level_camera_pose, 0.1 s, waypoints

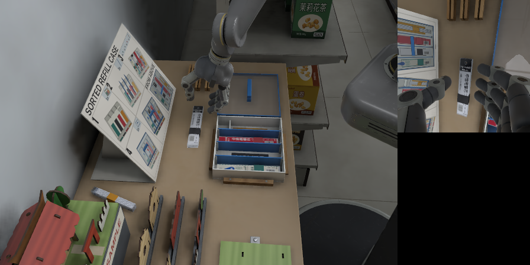R -25 811 949, -30 95 13, 95 31 -8, 46, tips 0 -36 176, 30 34 178, 0 34 178, -30 34 178. Base. Camera 894, -3 71 70, 100 4 0
R494703487470595513595531492046t500500500i500500500m500500500r500500500 B500500500

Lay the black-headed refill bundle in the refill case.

R491708489486599507598515491046
